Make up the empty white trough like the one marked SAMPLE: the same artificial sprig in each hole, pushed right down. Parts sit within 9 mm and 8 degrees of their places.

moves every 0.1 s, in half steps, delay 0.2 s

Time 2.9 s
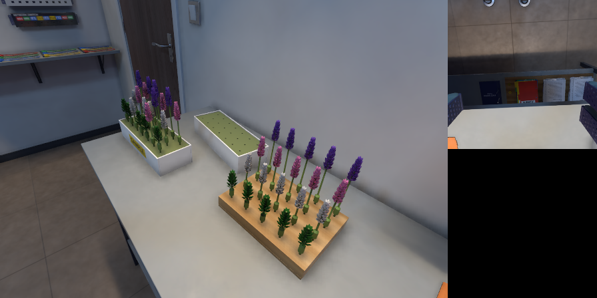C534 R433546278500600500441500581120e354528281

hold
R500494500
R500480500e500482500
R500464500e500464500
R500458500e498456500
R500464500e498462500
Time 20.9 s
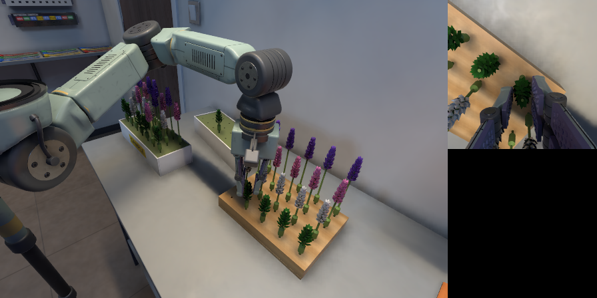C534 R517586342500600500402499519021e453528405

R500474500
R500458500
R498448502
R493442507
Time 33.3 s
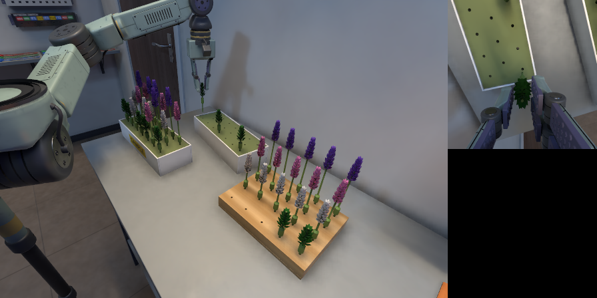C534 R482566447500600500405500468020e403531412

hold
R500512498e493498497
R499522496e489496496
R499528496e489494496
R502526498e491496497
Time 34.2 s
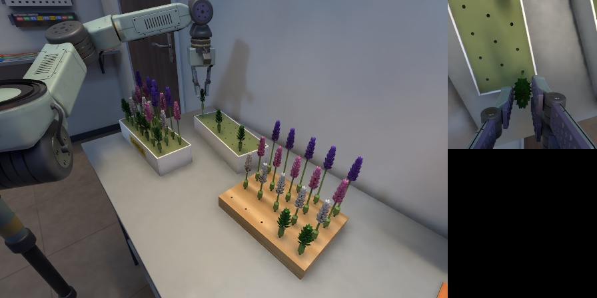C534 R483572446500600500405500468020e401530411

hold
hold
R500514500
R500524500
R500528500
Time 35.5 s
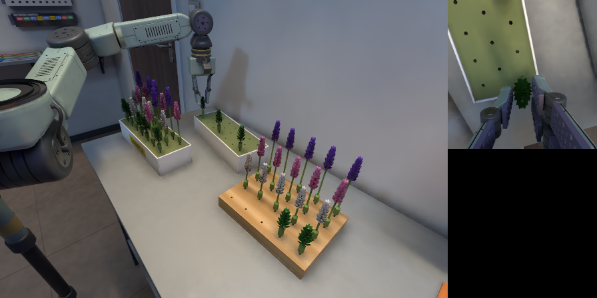C534 R483579446500600500406500467023e400533412

R498494500
R500482500
R500466500
R500450500
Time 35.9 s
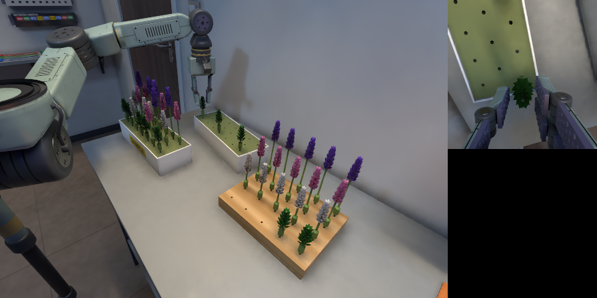C534 R482578446500600500406500467029e400533412

R503440493
R507436481500502500500
R517440457
R527452430500502500500
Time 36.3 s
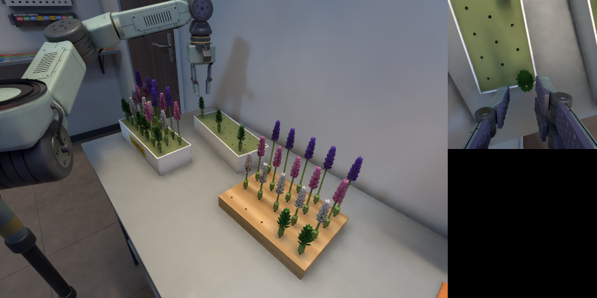C534 R483568445500600500406500467029e401529411

R537466408500504500500
R541482398498504500500
R542492391498504500500
R542500389498504500500
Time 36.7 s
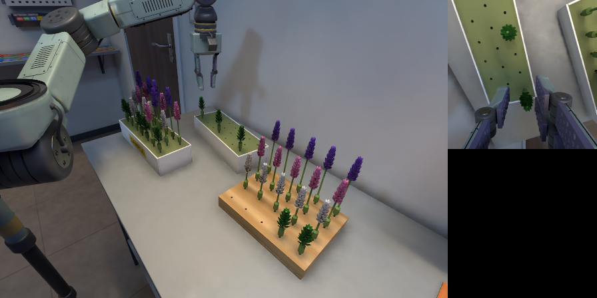C534 R488559433500600501405500469029e404523409

R542502389500504500500
R542504393500504500500
R542508391498506500500
R542508391498506498500
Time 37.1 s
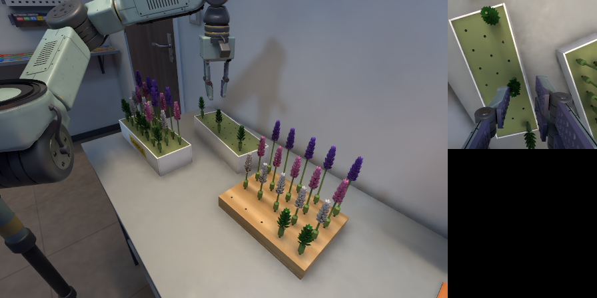C534 R496558411500600501404500472029e409519408

R542510389498506498500e562508504
R542510391498504500500e569510502
R544512393498506500500
R544510391e582504492
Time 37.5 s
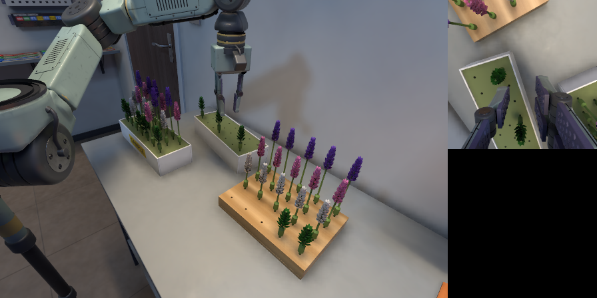C534 R506560385500600500403500476029e419517408

R544512391500506498500e590516491
R544514393e588510483
R545516395498504500500e584494471
R545516395498504500500e592506470
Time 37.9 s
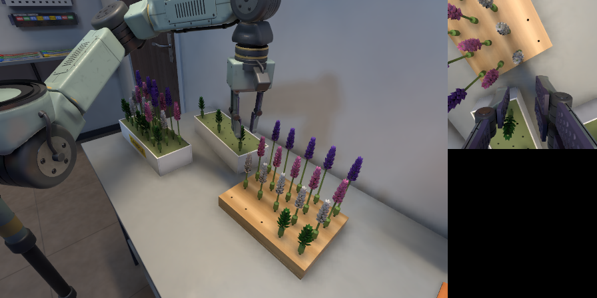C534 R514562366500600501402500479029e436519407

R545518397500506498500e598524469
R547522395
R544520401500504500500
R540518412
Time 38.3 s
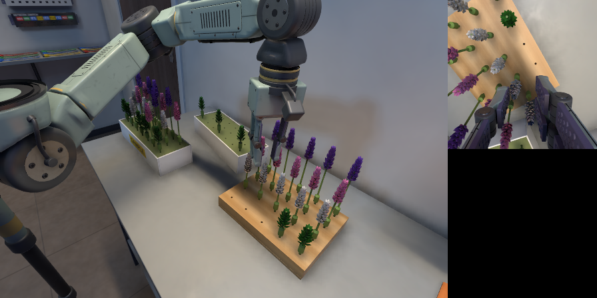C534 R525566341500600501402500483029e456521401

R529514434
R521510458498500498500
R512504476
hold
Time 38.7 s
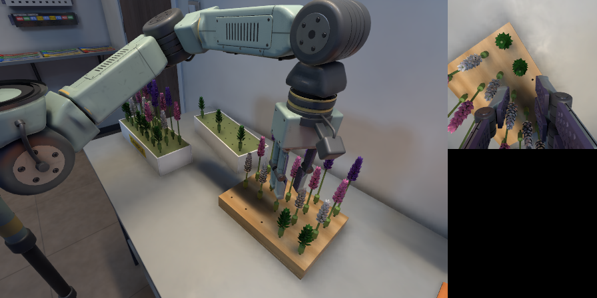C534 R533570325499600501401499484029e471521391

hold
hold
R500508500
R500520500
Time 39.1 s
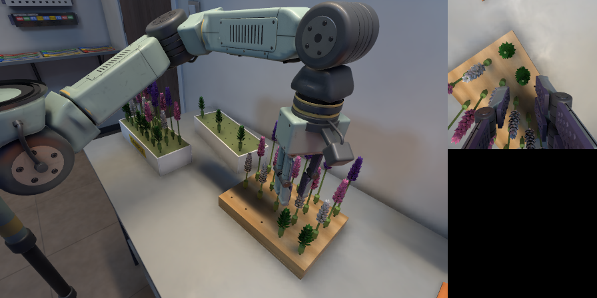C534 R534570323500600500401500484029e473521389

R500536500
R498548500
R498556500
R500556502
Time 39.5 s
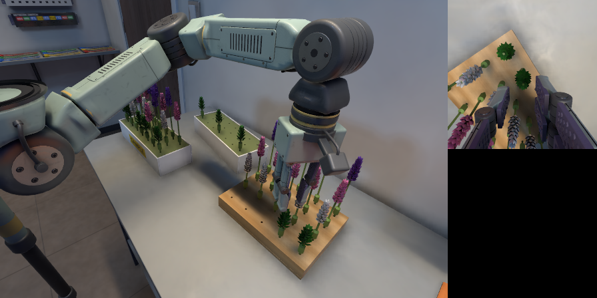C534 R534575323500600500401500484029e473522390

R500542500
R500526500
R500512500
R500504500
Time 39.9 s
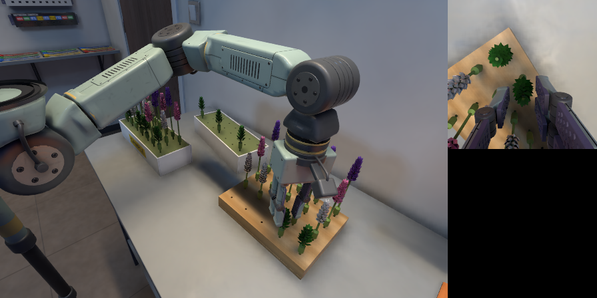C534 R534585323500600500401500484029e474527391

hold
R500500500500502500487
hold
hold
hold
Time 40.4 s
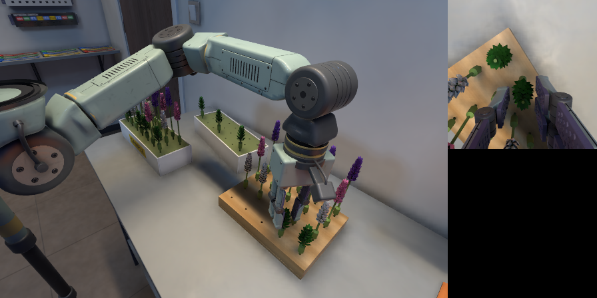C534 R534586323500600500401500484029e474528391

hold
hold
hold
hold
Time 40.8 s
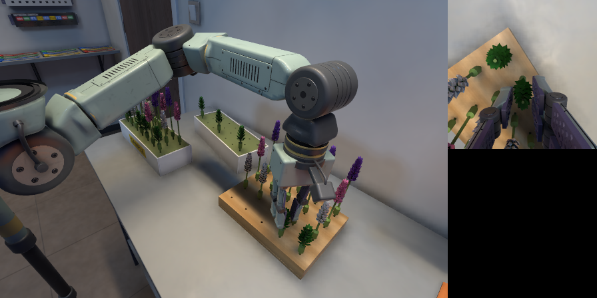C534 R534586323500600500401500485021e474528392

R500486500500500500495
R500472500
R500456500
R498448500500498500500
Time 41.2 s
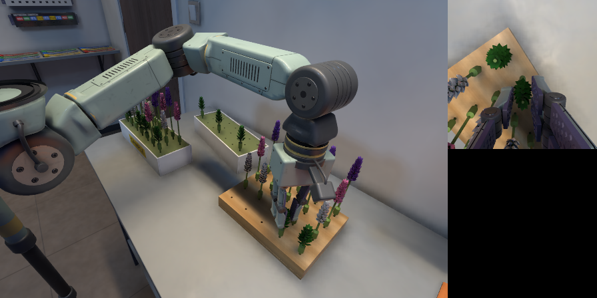C534 R534586323500600500401500485020e474528391

R493440507500496500500
R482438515500492500500
R466440538500488500500
R453446559500486500500
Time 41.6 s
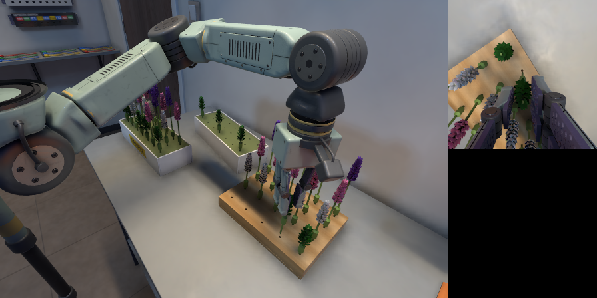C534 R533575323500600500401500483019e473523391

R443460579500482502500
R440472589500478502500
R440482598500474502500
R445488603500472502500
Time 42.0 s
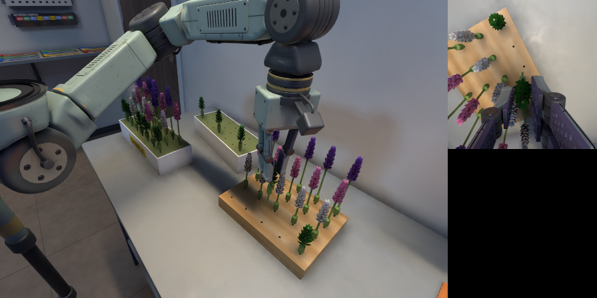C534 R524564334501600500404501474019e460518397

R452494608500472502500
R460500610500472502500
R469504615500472500500
R477508616502472500500
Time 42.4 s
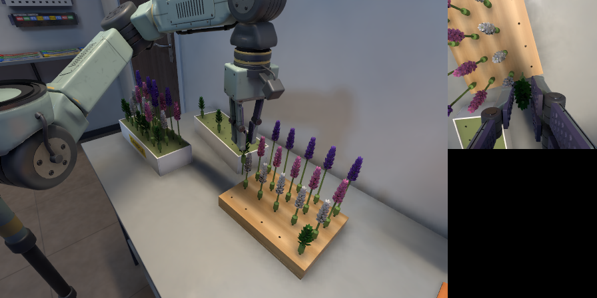C534 R513561355500600500410500456019e440519406

R484510616502472502500
R487510614502474502500
R489510615502476500500
R491512615502478500500
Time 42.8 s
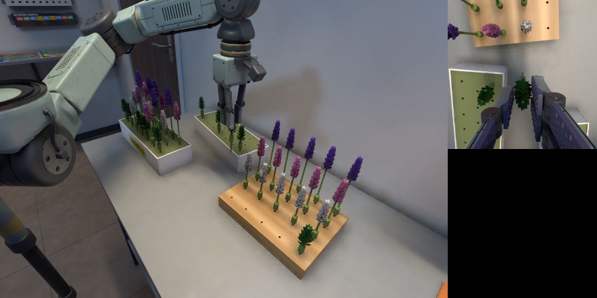C534 R507563378500600500421500439019e425523410

R494512605502482500500
R495510590502486500500
R497506563502492500500
R499504539500496500500
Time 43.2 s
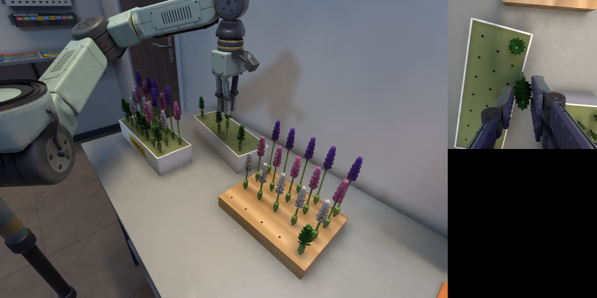C534 R505565401500600500431500427019e418527412

R501502518
hold
R500500500502500500500
R500500498
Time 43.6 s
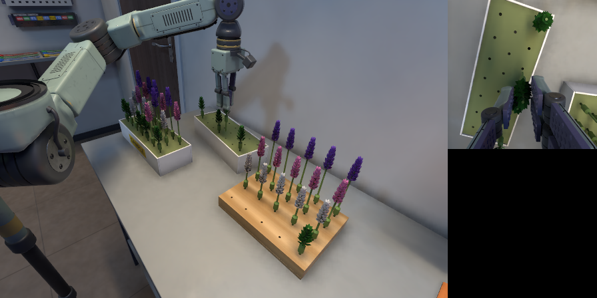C534 R504566411500600499434499424019e417528412

hold
hold
hold
R502512498
R501522496
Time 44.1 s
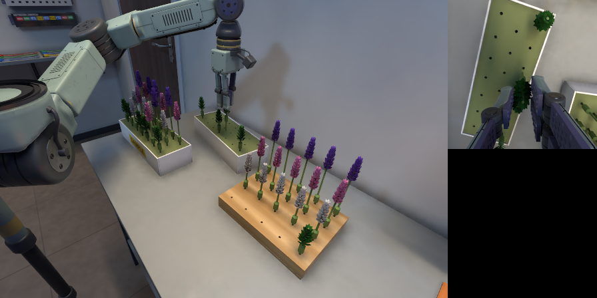C534 R504566411500600500434500424019e417528412

R501528496
R500526498
R500524500
R500522502
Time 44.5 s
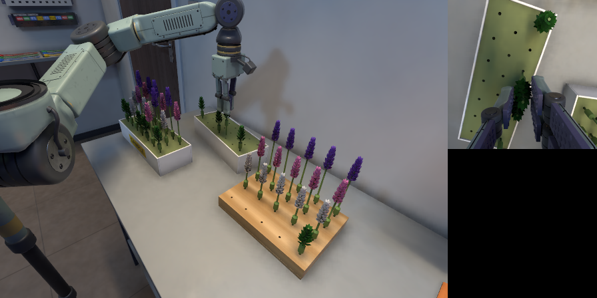C534 R505570410500600500434500424019e417530413

R500512500
hold
hold
hold
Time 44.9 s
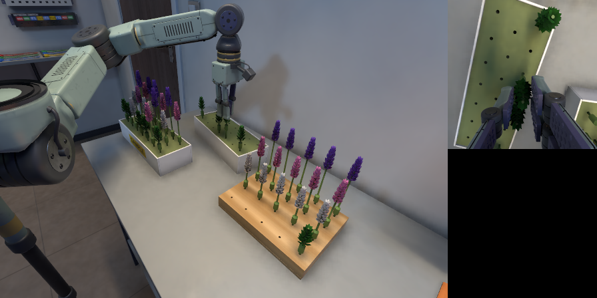C534 R505574410500600500434500424019e416532413

R500512500
R500524500
R500528500
R500522500
R500512500
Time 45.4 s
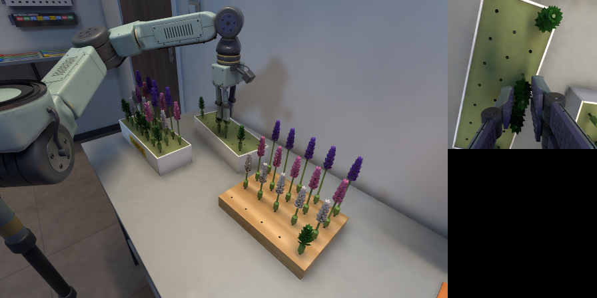C534 R505576410500600500434500425019e416533414

hold
hold
R500502500500500500510
hold
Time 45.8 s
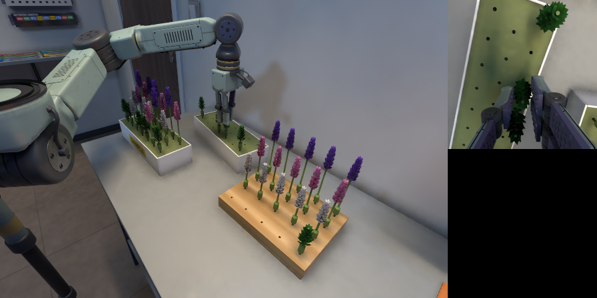C534 R504579410500600500434500424019e416534414

hold
hold
hold
hold
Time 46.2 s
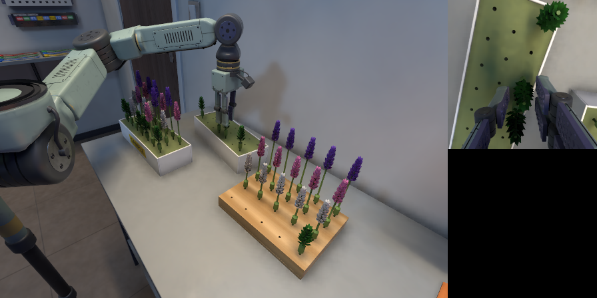C534 R504579410500600500434500424030e415534414

R500494500
R500482500
R500464500
R500452500
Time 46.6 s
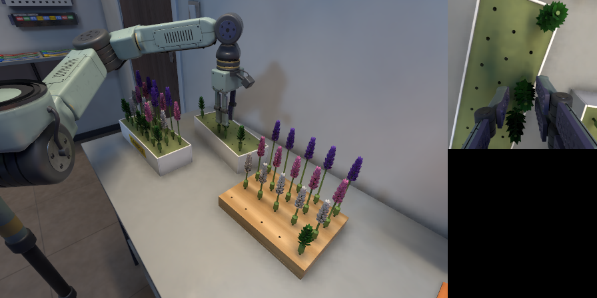C534 R504578410500600500434500424030e415534414

R503444495
R507438485500496500500
R516442461500492500500
R523454433500490500500
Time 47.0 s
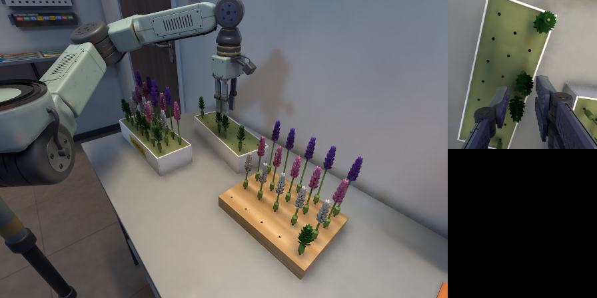C534 R505568410500600500435500424030e416530413

R531470411500490500500
R536484402500488500500
R539494396498484500500
R539502394498482500500
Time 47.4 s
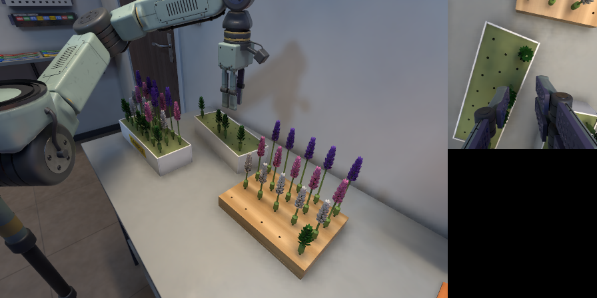C534 R510559395500600500440501420030e422523410

R539506394500482500500
R539508394500482500500e573502485
R539510396498482500500e575510485
R539512396498480500500e575504477
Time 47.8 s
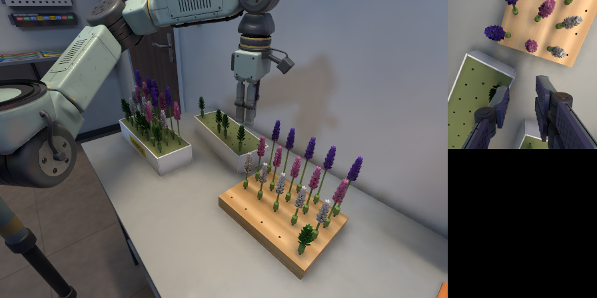C534 R518560374500600501451501413030e434517406

R539514396500480500500e581510474
R537514398500482498500e580512470
R539518396498482498500
R540518400500484500500
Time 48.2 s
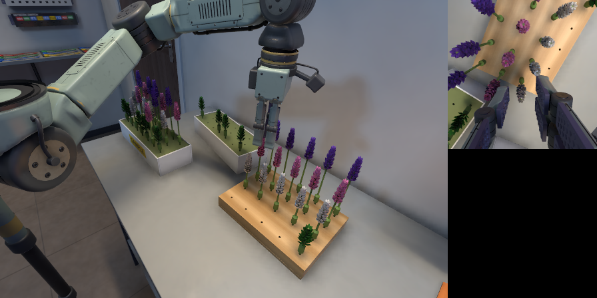C534 R526562352500600501463500407030e450518402

R540518400500484500500e583516453
R541520396500486498500e587526449
R539522406498488498500
R532520417500490498500
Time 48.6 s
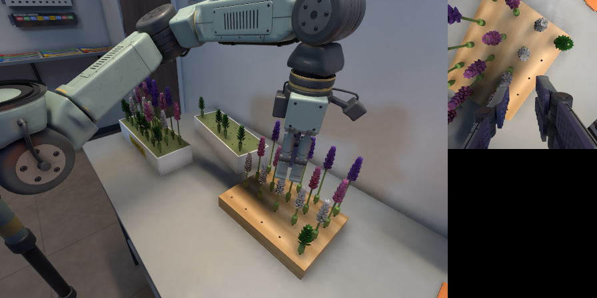C534 R535566331499600501475500403030e467519393

R524514437
R517510458500496500500
R510506478
hold
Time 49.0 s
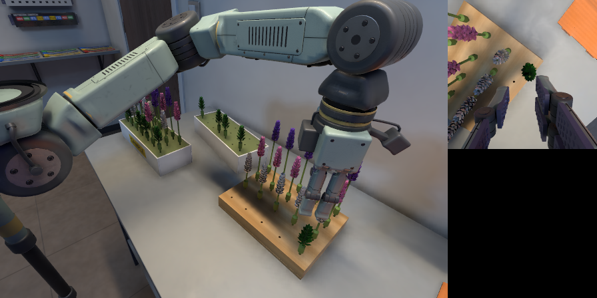C534 R541569316500600501480501402030e480521382

hold
hold
R500508500
R500518500
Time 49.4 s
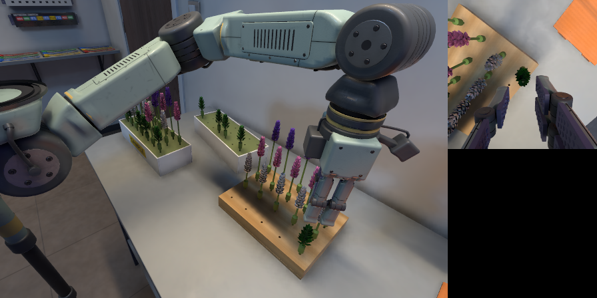C534 R542570314500600500481500402030e482521380

R498536500
R498550500
R498556500
R500554500
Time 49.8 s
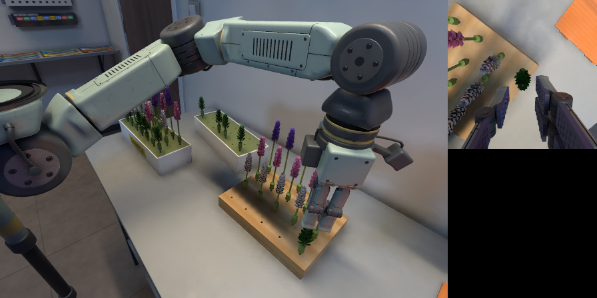C534 R542574314500600500481500402030e482523381

R500542500
R500528500
R500512500
hold
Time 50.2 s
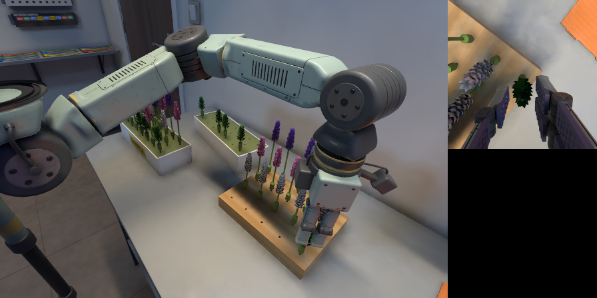C534 R542585313499600500481500402030e483527382

hold
R500498500500500498486
hold
R500500500
hold
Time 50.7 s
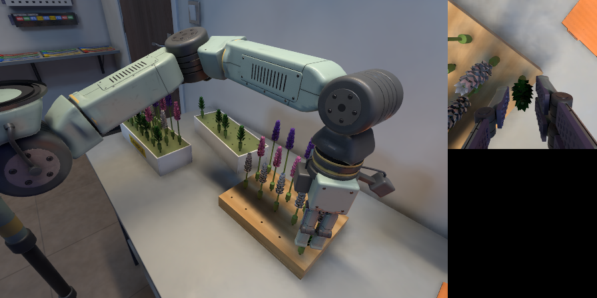C534 R542586313500600500481500402029e483528383

hold
hold
hold
hold
